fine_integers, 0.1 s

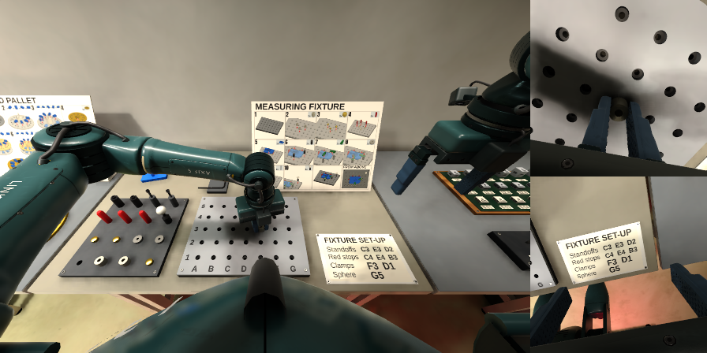R 332 -306 243, 0 0 -100, 0 -100 0, 110. L 372 12 36, 0 0 -100, 26 -97 0, 19. Base. Head 0 44. Camera 111 0 482, 72 0 -69, 0 -100 0
33186,-30619,24270,31380,3,74,11000,37183,1198,3574,31142,4109,-25,1859,0,0,0,-3,7670

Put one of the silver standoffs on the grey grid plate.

33233,-30603,24263,31381,4,65,11000,37191,1199,3403,31152,4111,-164,43,-2,-2,0,3,7670
